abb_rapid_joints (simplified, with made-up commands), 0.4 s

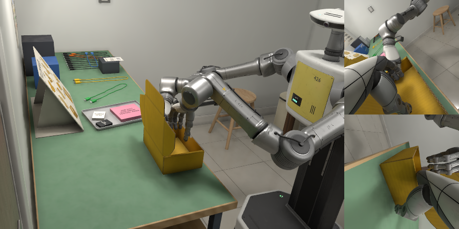R joints 52 45 -44 97 78 -48 -64, 757 -119 826, 63 14 -76, -16 99 5, 29, tips 16 37 133, 24 83 135, 6 82 135, -11 80 131. L joints 67 30 -34 85 87 -87 -29, 695 35 919, 0 0 -100, -4 100 0, 69, tips 12 -9 134, 25 -94 136, 7 -94 135, -11 -94 131. Torso joints 588. Base. Camera 1107 1010 1510, -31 -84 -44, -95 32 7
T_ROB_R: MoveAbsJ [51.7,45.3,-44.1,96.9,77.9,-48.0,-63.9], v10, fine, tool0;
T_ROB_R: g_MoveTo 28.8;
T_ROB_R: Set_thumb [16.5,37.4,133.3];
T_ROB_R: Set_index [24.4,83.1,135.3];
T_ROB_R: Set_middle [6.0,81.7,134.8];
T_ROB_R: Set_ring [-11.0,79.9,131.1];
T_ROB_L: MoveAbsJ [67.5,30.2,-34.5,84.5,86.8,-87.2,-29.2], v10, fine, tool0;
T_ROB_L: g_MoveTo 68.9;
T_ROB_L: Set_thumb [11.7,-8.6,134.2];
T_ROB_L: Set_index [24.9,-93.5,135.6];
T_ROB_L: Set_middle [6.6,-93.8,135.3];
T_ROB_L: Set_ring [-11.4,-94.0,131.4];
Set_torso [588.4];
Set_base [0.0,0.0,0.0];

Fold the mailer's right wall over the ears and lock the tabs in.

T_ROB_R: MoveAbsJ [51.6,45.3,-44.1,96.9,77.9,-47.8,-64.2], v10, fine, tool0;
T_ROB_R: g_MoveTo 72.3;
T_ROB_R: Set_thumb [12.0,10.2,133.7];
T_ROB_R: Set_index [24.4,103.5,135.6];
T_ROB_R: Set_middle [6.0,100.2,135.4];
T_ROB_R: Set_ring [-11.0,98.3,131.2];
T_ROB_L: Set_thumb [12.1,-8.4,134.2];
T_ROB_L: Set_index [24.8,-93.3,135.5];
T_ROB_L: Set_middle [6.5,-93.7,136.0];
T_ROB_L: Set_ring [-11.3,-93.8,131.3];
